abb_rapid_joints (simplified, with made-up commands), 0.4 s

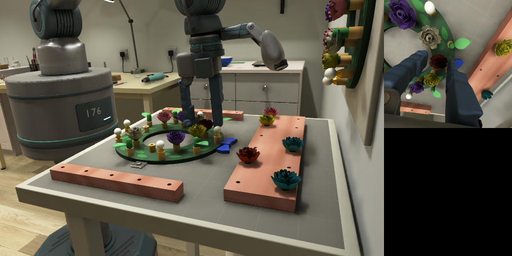R joints 10 48 88 3 40 62, 661 -100 845, 8 2 -100, 96 28 8, 44. Torso joints 164. Camera 942 -617 1024, -52 80 -31, 84 53 -5
MoveAbsJ [9.8,47.6,88.1,3.2,39.8,61.5], v10, fine, tool0;
g_MoveTo 43.5;
Set_torso [164.5];

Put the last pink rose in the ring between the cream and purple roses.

MoveAbsJ [11.8,45.9,86.7,1.9,44.8,60.6], v100, fine, tool0;
